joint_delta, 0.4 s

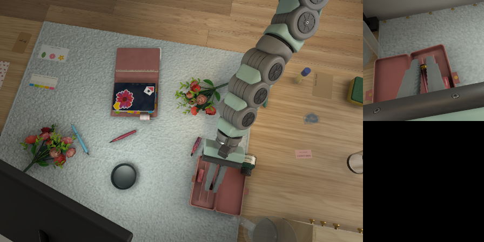R joints 30 -6 -29 22 -23 -9 126, 645 50 78, 76 -8 -65, -2 -99 10, 12. Torso joints 499. Base. Camera 684 -30 891, -26 -6 -96, -19 98 -1

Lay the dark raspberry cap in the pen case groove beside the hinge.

R531499497481481520505496 B500500500
